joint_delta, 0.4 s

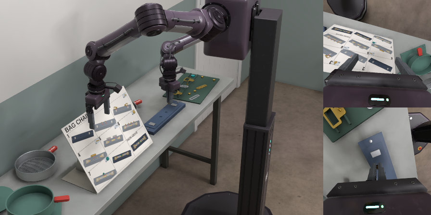R joints 26 32 -58 86 -70 -48 55, 376 -141 63, 0 0 -100, -90 44 0, 5. L joints -44 119 12 97 -53 17 117, 434 463 288, 0 0 -100, 0 100 0, 110. Torso joints 915. Base. Camera -409 1855 1259, 33 -80 -50, -93 -38 -2

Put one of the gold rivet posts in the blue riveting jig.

R548380441423494470420495 L501500500502499499501500 B500500500
